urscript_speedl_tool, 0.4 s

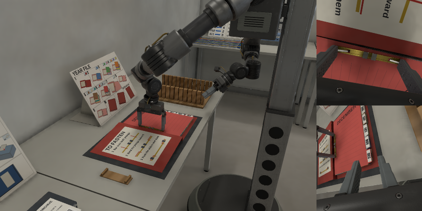R 253 577 1338, -78 62 -10, 33 53 78, 32. L -26 656 1157, 0 100 0, -92 0 40, 110. Base. Camera 690, 0 43 90, 100 -1 0

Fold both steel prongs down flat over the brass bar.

speedl(in_tool([0.000, 0.000, 0.000, 0.00, 0.00, 0.00]), a=5) # right
rq_move(182) # right
speedl(in_tool([0.000, 0.000, 0.011, 0.00, 0.00, 0.00]), a=5) # left
rq_move(0) # left
set_base([0.000, 0.000, 0.000])
